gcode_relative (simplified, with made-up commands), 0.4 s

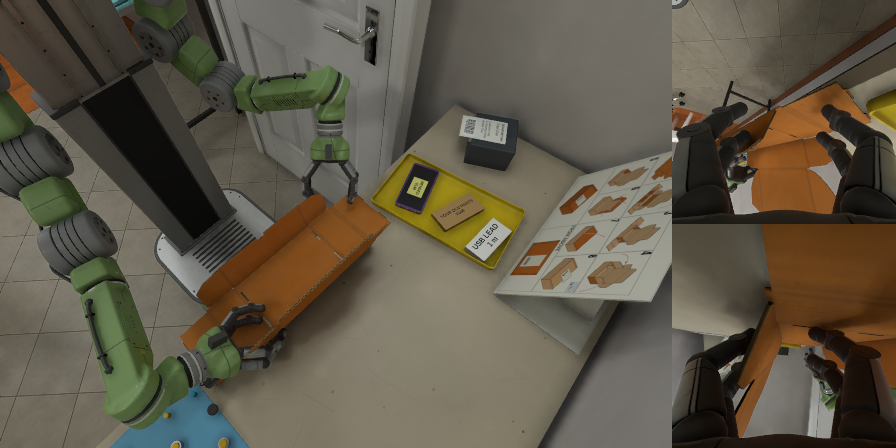R 623 -117 835, 11 85 -52, -99 4 -14, 55, tips 18 -36 147, 18 35 146, -18 36 147, -18 -36 146. L 498 205 837, 38 -46 -80, 76 64 0, 83, tips 18 50 147, 18 -49 147, -18 -49 147, -18 49 147. Base. Camera 872 -138 1578, -36 34 -87, 74 68 -4

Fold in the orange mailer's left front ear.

T1 G91 G1 X0.0 Y0.0 Z0.0 A0.0 B0.0 C0.0 S65.3
T1 M100 (index) 0.0 0.9 0.1
T2 G91 G1 X34.7 Y-8.3 Z6.2 A-6.5 B-5.4 C-13.7 S91.4
